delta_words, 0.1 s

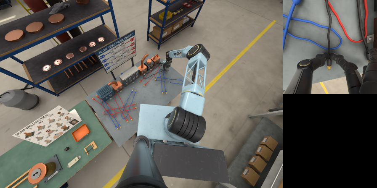R 334 1107 841, 0 100 1, -35 -1 94, 1, tips 0 -15 177, 30 120 161, 0 9 179, -30 120 161. Base. Head 5 68. Camera 1132, 0 92 38, 100 0 0

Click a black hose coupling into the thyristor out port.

R down 2 tipaway 0 close 1t500524488i500492506m500466480r500492506 B500500500 E499500
